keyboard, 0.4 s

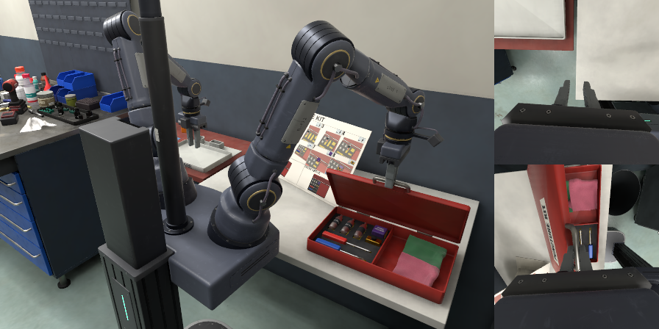R 372 483 849, 1 100 0, -58 1 -82, 10. L -217 558 1309, 0 100 0, 77 0 -64, 26. Base. Camera 741, -1 45 89, 100 2 0

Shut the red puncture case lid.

R> a38 f60 s53 x9
